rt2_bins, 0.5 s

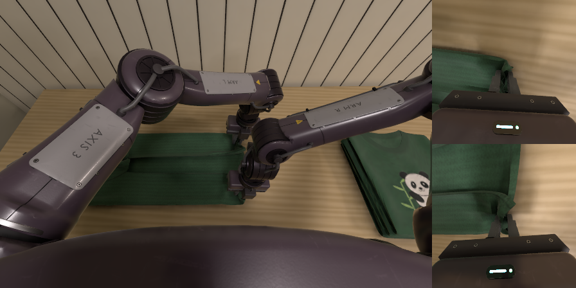R 305 -79 15, 1 12 -99, 0 -99 -12, 14. L 503 -83 15, 0 13 -99, 0 -99 -13, 14. Base. Head 0 58. Camera 124 -2 602, 53 0 -85, 0 -100 0

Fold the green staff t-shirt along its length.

0 128 131 128 138 128 128 239 128 132 129 137 128 128 239 128 128 128 128 128
